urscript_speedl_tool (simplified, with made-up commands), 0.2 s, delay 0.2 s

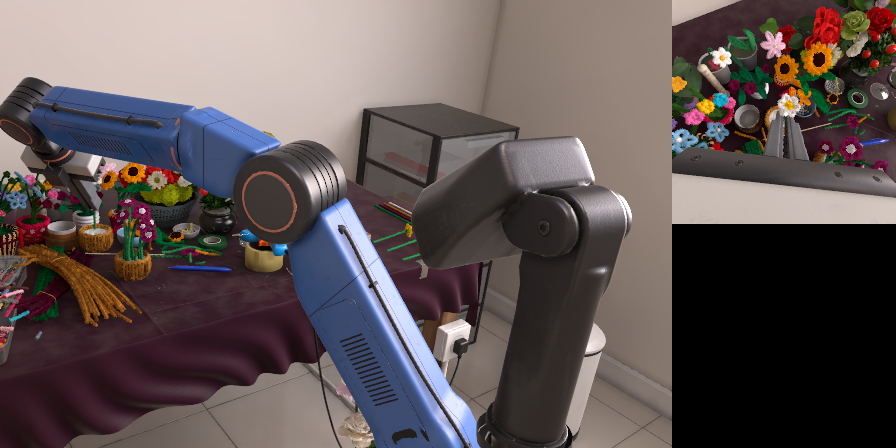R -447 486 1186, 9 79 60, 99 1 -16, 4. Camera 600, 3 38 92, 100 -9 0

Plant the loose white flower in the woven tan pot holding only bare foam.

speedl(in_tool([-0.010, -0.024, 0.057, 0.00, 0.00, 0.00]), a=5)
rq_move(254)
